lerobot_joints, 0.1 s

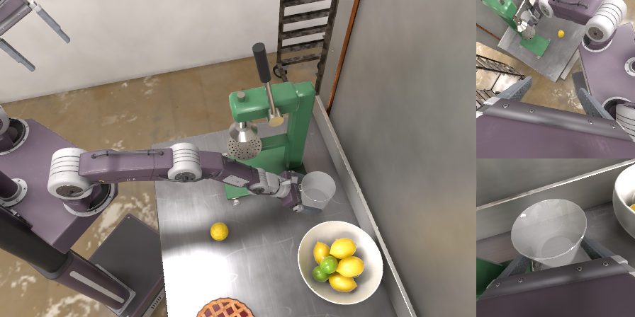R joints 49 89 48 0 -7 0, 507 -702 39, 50 -57 -65, -75 -66 0, 110. L joints -16 -17 91 21 92 82, 265 26 552, 13 -42 -90, -87 39 -30, 110. Torso joints 814. Camera -59 -827 1184, 41 32 -85, 54 -84 -5
{"right_j1.pos": 49.0, "right_j2.pos": 89.3, "right_j3.pos": 47.9, "right_j4.pos": -0.1, "right_j5.pos": -7.0, "right_j6.pos": 0.2, "right_grip.pos": 100, "left_j1.pos": -16.3, "left_j2.pos": -17.4, "left_j3.pos": 90.8, "left_j4.pos": 21.4, "left_j5.pos": 91.5, "left_j6.pos": 82.3, "left_grip.pos": 100, "t1.pos": 814.0}

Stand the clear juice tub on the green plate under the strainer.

{"right_j1.pos": 49.1, "right_j2.pos": 91.5, "right_j3.pos": 43.8, "right_j4.pos": -0.8, "right_j5.pos": -5.4, "right_j6.pos": 0.8, "right_grip.pos": 100, "left_j1.pos": -16.3, "left_j2.pos": -17.4, "left_j3.pos": 90.8, "left_j4.pos": 21.3, "left_j5.pos": 91.5, "left_j6.pos": 82.3, "left_grip.pos": 100, "t1.pos": 814.0}
